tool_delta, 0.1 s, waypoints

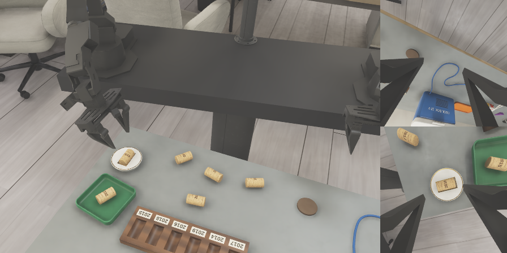R -183 601 594, 32 94 -15, -40 -1 -92, 64. L 409 550 496, -5 97 -22, 98 1 -19, 66. Camera 685, 0 69 73, 100 -1 0

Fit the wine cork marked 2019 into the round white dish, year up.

R506484451502498500500 L499499500500501501500
